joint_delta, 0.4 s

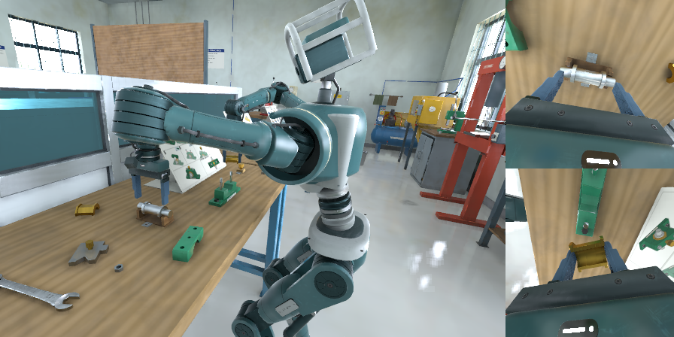R joints 116 28 -108 114 -71 76 -40, 378 -70 136, 1 0 -100, 87 50 1, 51. L joints 114 55 -121 105 100 -77 -39, 449 285 83, -1 1 -100, 99 11 -1, 91. Torso joints 355. Base. Camera -109 756 412, 41 -86 -31, -89 -44 6

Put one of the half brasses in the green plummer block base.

R487353495450506445805490 L499499500500500501501500 B500500500
